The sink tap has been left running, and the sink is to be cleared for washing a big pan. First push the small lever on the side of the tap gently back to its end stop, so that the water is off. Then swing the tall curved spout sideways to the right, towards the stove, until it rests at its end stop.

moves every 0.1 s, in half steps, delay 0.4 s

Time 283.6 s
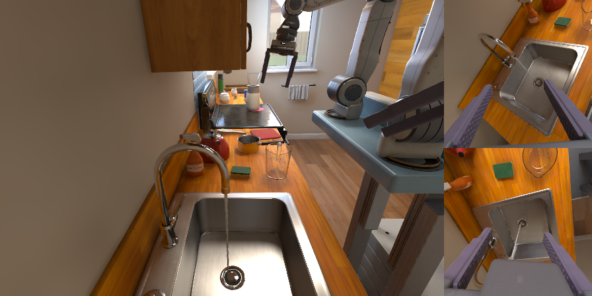C525 R547535457479597487590514458080e633462463 L564536339437562547577539551080e614460373

hold
R498506490500496502500
R491516474502490504497
R482530453502482508500
R474546433504474510486
R463560419504466514500
R457570411507460516487
R449578414507458518500
R445584416507458518487
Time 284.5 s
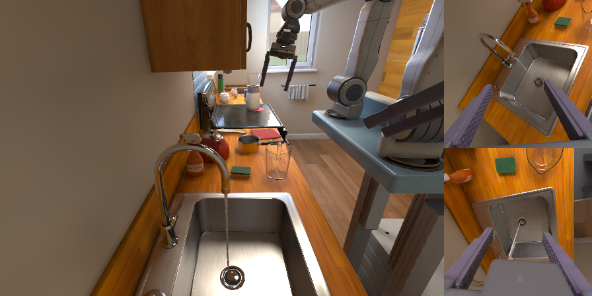C525 R544538451477596486592517465065e632462464 L564536339437562547577539551080e614460373

R439588424509458518500
R434590430509458518487
R430592438509458520500
R426594445511460520487
R422594451511460520500
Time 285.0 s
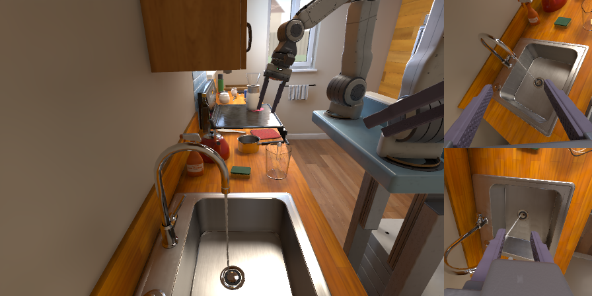C525 R534555433470594483595529495039e617460464 L564536339437562547577539551080e614460373

R420596455513460518487
R417596461514460514500
R415596467516460511500
R413594471516460511500
R411592473516460511500
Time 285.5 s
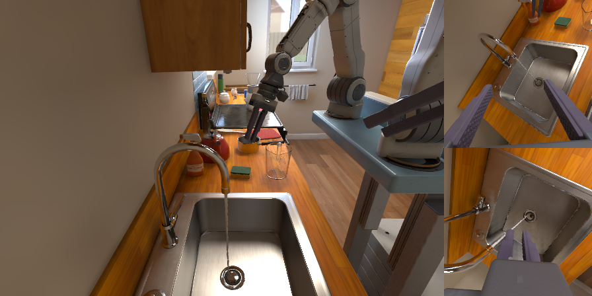C525 R518575420463591481587541526000e593465453 L564536339437562547577540551080e614460373

R409590473516460509500
R407588471516460509500
R409582469514462510500
R413572467514464510500
R427554471512470508500
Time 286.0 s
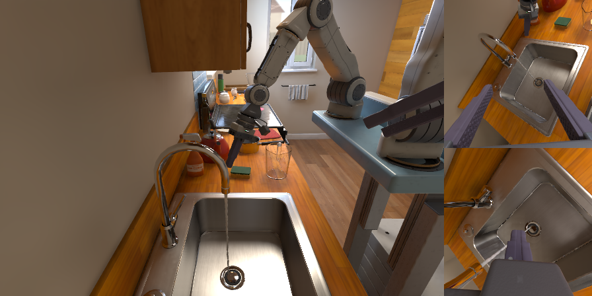C525 R498599412462590480569542559000e565484442 L564536339437562547577540551080e614460373

R445538476508478506500
R467522483504486504500
R484510491502494502500
hold
hold
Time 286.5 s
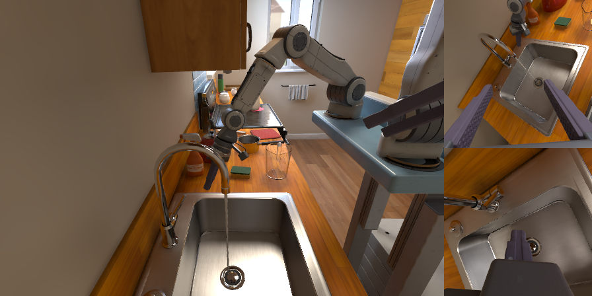C525 R481613406462590480550538577000e553500437 L564536339437562547577539551080e614460373

hold
R498500500500498500500
R490504492504490502500
R481508485508480506500
R471512475512472508500
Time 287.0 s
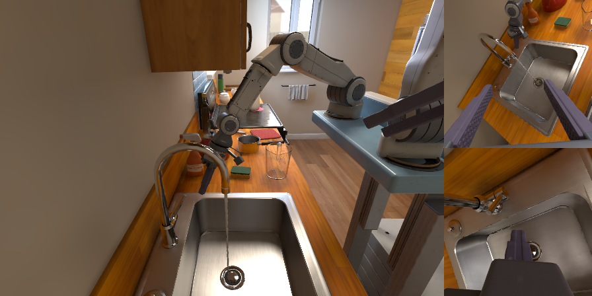C525 R478615404462590480547538580000e550505436 L564536339437562547577539551080e614460373

R467514469514466508500
R461514471516462507500
R457510475516462509500
R455502484512470508500
R458496491508482506500
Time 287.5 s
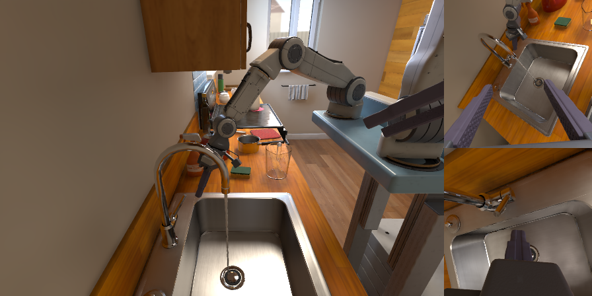C525 R474616401462590480535534587000e549508435 L564536339437562547577539551080e614460373

R462490499504492502500
R464486501
R462482503
R462486501
R462488501
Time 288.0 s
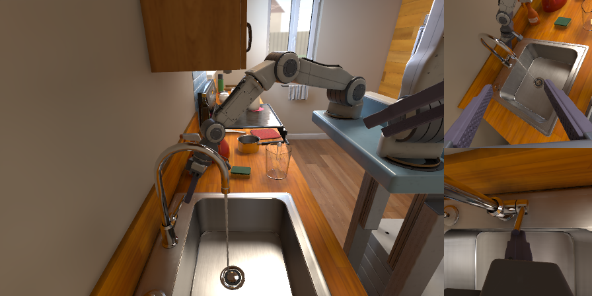C525 R466618397462590480513526596000e546517433 L564536339437562547577539551080e614460373

R466490501
R476494501
hold
hold
hold
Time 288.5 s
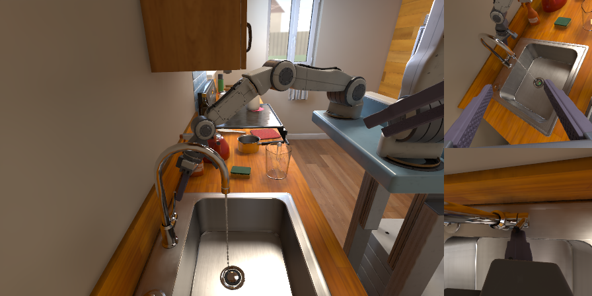C525 R458615397463591480512526596000e543525434 L564536339437562547577539551080e614460373

hold
hold
hold
hold
R494496500
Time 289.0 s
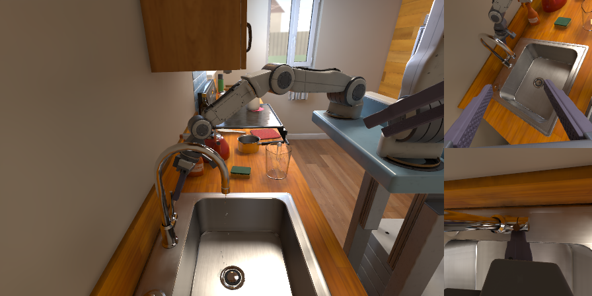C525 R457615397463591480512526596000e543526434 L564536339437562547577539551080e614460373

R492496500
R488496500
R486498500
R484498501
R484498501
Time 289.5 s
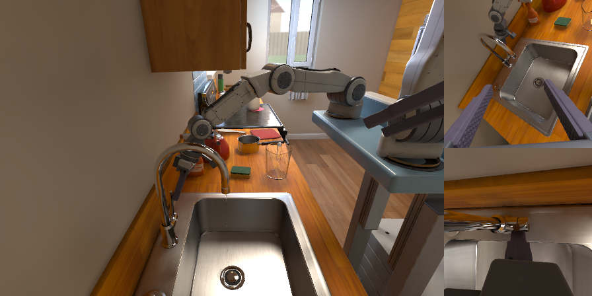C525 R457615397463591480512526596000e543526434 L564536339437562547577539551080e614460373

R484498503
R498500500500500502500
hold
hold
hold
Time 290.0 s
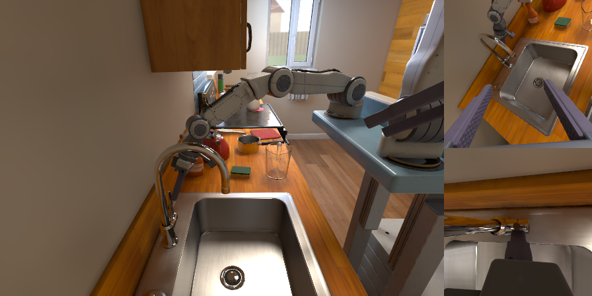C525 R456615397464591481512525596000e542529434 L564536339437562547577540551080e614460373

hold
hold
R514496506498502502500 L488510506494500498500
R534496509498504500500 L472522511488500496485
R563492518500506498500 L451540520480502493500
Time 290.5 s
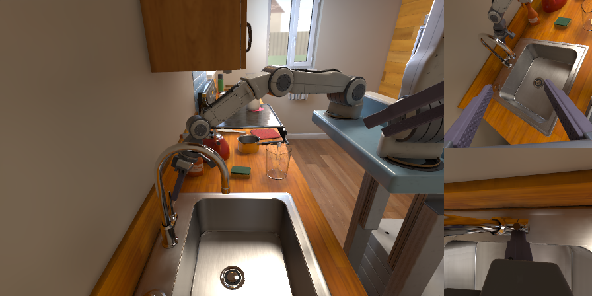C525 R456615397463591481512525596000e542528434 L564536339437562547577539551080e614460373

R585490525500506496510 L435552524474502491468
R601486534502506496508 L419562531468504487500
R610482542502508494514 L411568533466504487483
R612478546502508494500 L405570531463504485500
R612474550502508494517 L405572529463504485482
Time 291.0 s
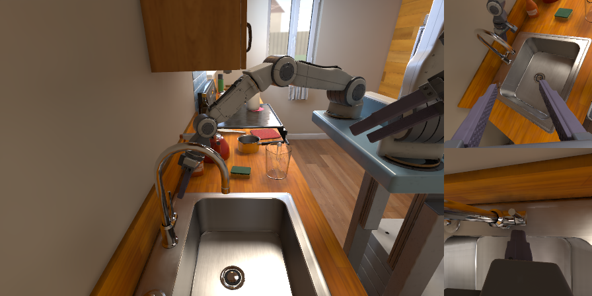C525 R464614400463591481515526595010e546516435 L556542342440569541579541546048e615461376

R612472554502508494500 L405570529463504485500
R610470556502508494516 L405568529463506485487
R606468558502508492500 L405568529463506483500
R604464560502508492517 L403568533463506485500
R600462563502508494500 L401568537472508491500
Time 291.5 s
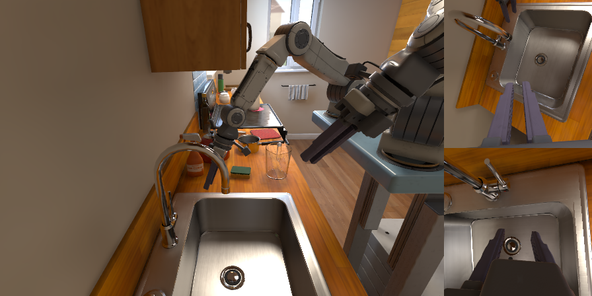C525 R488608410464592484521525595041e556494438 L536557349451584522585542531013e614460372

R596460563504508494506 L401568543480510497500
R586458561504508494500 L406570547488512498500
R574460557502508494500 L412572551492512500500
R556466546502506496500 L422570553496512500500
R537476533 L436564552496510502500
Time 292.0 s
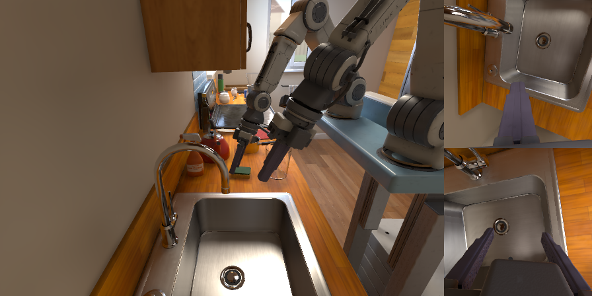C525 R509601422467593487527523593080e566482444 L517571356460592504590539518000e597462367

R519486519502502498500 L456550546496508502500
L471534535
L487518520
R500500500 L494508510500502500500
hold
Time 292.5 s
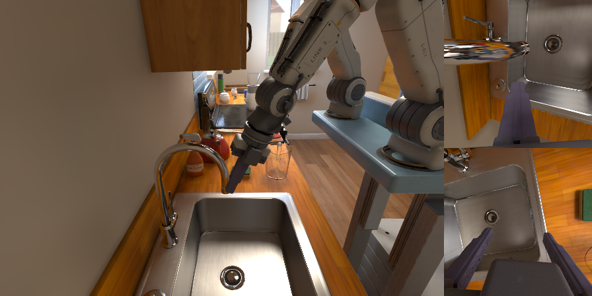C525 R523593432469595490532521592080e580471451 L499587368461592503592539507000e571472369

hold
hold
L500500510
L501498522
L501500534502498500500
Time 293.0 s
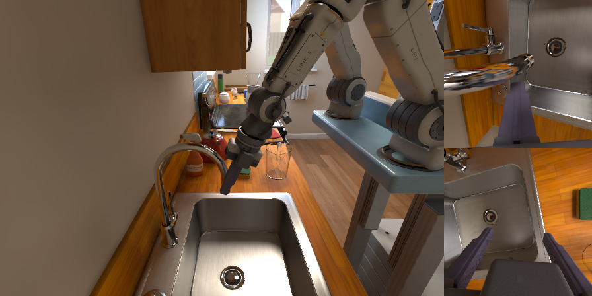C525 R523593433469595490532520592080e580471451 L498590370460592503592539506000e569474370

L501500540504494500500
L502500548508488500500
L500500558512484500500
L496500570516480499500
L491500580520476499500
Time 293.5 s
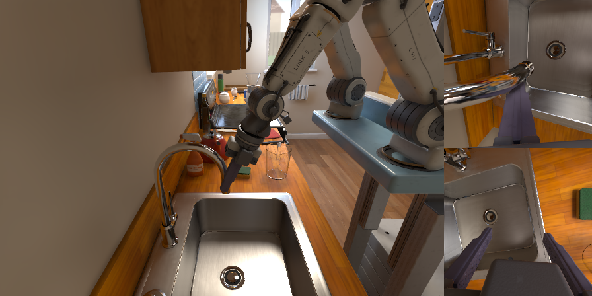C525 R523593433469595490532520592080e580471451 L498590374460592503592539507000e569474372

L483500587522474499500
L475500589522472499500
L467500589522472499500
L463502585522470499500
L457502580522470501500
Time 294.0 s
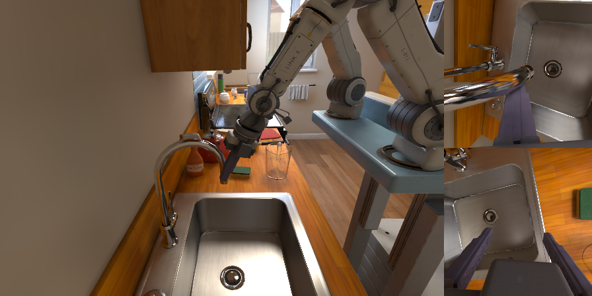C525 R523593433469595490532520592080e580471451 L497590389460591507590537524000e568474377

L454500570520472501500
L456500558518476501500
L462500545514480500500
L469500533512484500500
L477500525508490500500
